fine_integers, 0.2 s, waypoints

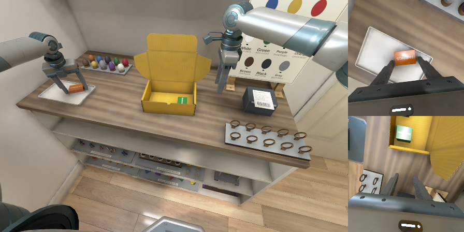R 698 -48 125, 0 0 -100, 99 14 0, 53. L 643 667 21, 15 10 -98, 55 -84 0, 86. Base. Head 13 48. Camera 133 20 530, 65 15 -75, 22 -97 0
69824,-4793,12471,-20643,-23653,-72,5325,64334,66721,2060,-29515,-8812,-2617,8595,0,0,0,2268,8395

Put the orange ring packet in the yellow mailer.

69813,-4816,12502,-20644,-23654,-73,5326,64321,66726,1983,-29554,-8757,-2554,8595,11,11,-2,2259,8394
